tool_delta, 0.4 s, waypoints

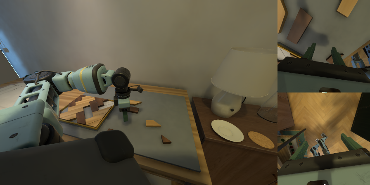R 364 299 -325, 1 100 0, 0 0 -100, 110. L -71 375 381, 0 100 0, 19 0 -98, 53. Base. Head 55 32. Camera 447, 0 53 85, 100 0 0

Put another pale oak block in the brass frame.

R500500500 L630537508499501523500 B500500500 E499500
